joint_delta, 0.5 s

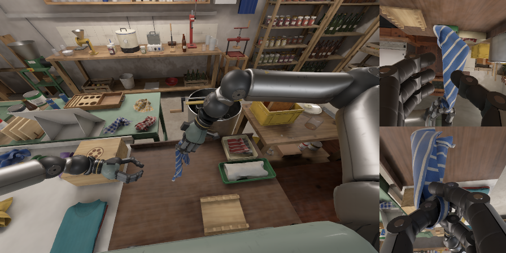R joints 101 40 -93 124 -60 11 -1, 431 -12 341, 0 46 -89, -100 0 0, 0, tips 0 -4 144, 23 -8 142, 0 11 150, -23 -6 143. L joints 85 74 -123 108 -15 43 -48, 416 196 213, -1 -91 -40, 100 -1 0, 19, tips 0 19 145, 23 -18 147, 0 -18 147, -23 -18 147. Torso joints 851. Base. Camera 135 -7 778, 68 -8 -73, -11 -99 0

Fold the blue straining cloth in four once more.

Rt500516491i500500500m500482492r500498499 L503504500499495505498507t500504500i500497500m500496500r500496500 B500500500
